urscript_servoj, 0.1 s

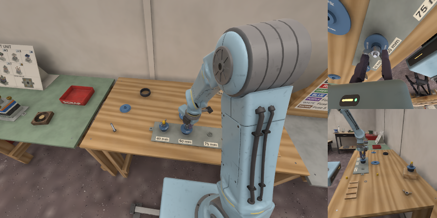R joints -30 22 -14 131 2 34 -133, 409 112 85, -1 0 -100, -75 -66 1, 32. Torso joints 508. Base. Camera 17 194 652, 65 8 -76, 12 -99 0
servoj([-0.5186, 0.3764, -0.2497, 2.2806, 0.0402, 0.5948, -2.3276])
rq_move(142)
set_torso([0.508])
set_base([0.000, 0.000, 0.0000])

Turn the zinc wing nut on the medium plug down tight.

servoj([-0.6137, 0.3834, -0.3466, 2.2847, 0.1200, 0.6010, -1.9858])
